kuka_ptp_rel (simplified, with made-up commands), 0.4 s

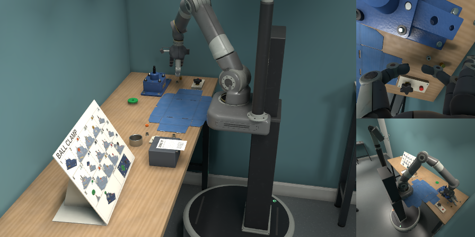R joints 22 30 -34 102 7 63 -9, 433 -401 77, 5 1 -100, 28 -96 0, 26, tips 0 -26 158, 30 122 159, 0 24 160, -30 124 157. Torso joints 667. Base. Camera -110 1823 953, 21 -87 -45, -97 -23 -1

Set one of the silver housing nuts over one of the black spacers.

PTP_REL {A1 -5.53, A2 2.90, A3 -7.41, A4 -0.85, A5 3.20, A6 1.67, A7 21.91}
GRIP(26.5)
